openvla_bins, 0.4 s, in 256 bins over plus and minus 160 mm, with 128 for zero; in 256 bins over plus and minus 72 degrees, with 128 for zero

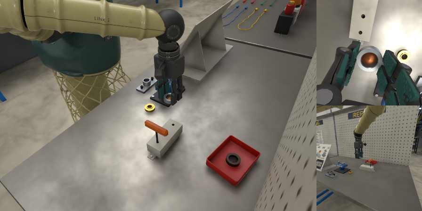R 40 -38 707, 6 74 67, -75 -41 52, 42. Base. Camera 1458, -6 -74 -67

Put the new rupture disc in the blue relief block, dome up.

127 74 200 127 124 124 73 128 128 128
